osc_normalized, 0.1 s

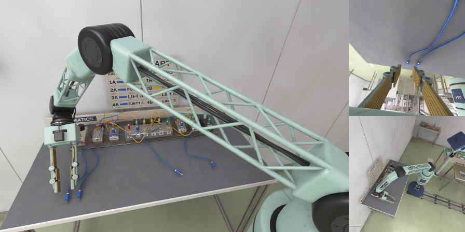R 712 -441 55, -3 77 -64, -100 -4 0, 45. Base. Camera 434 107 721, -23 -80 -56, -97 25 5

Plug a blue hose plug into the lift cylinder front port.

[-0.001, 0.016, -0.042, 0.002, 0.000, 0.009, 0.71, 0.000, 0.000, 0.000]
